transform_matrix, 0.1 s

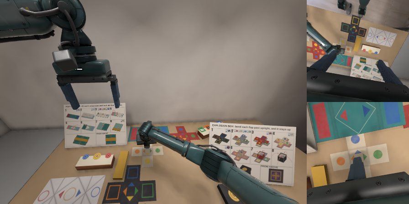R 551 6 869, 32 -1 -95, 2 -100 2, 0. L 390 146 1276, 0 0 -100, 0 100 0, 110. Base. Camera 119 -6 1433, 86 -6 -50, -6 -100 0
right matrix: 0.947 0.018 0.321 0.551 0.022 -1.000 -0.009 0.006 0.321 0.015 -0.947 0.869; gripper: 0.000
left matrix: -1.000 -0.001 0.002 0.390 -0.001 1.000 0.000 0.146 -0.002 0.000 -1.000 1.276; gripper: 0.110
base: 0.000 0.000 0.000

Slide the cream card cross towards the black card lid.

right matrix: 0.947 0.019 0.321 0.551 0.022 -1.000 -0.008 0.007 0.321 0.014 -0.947 0.866
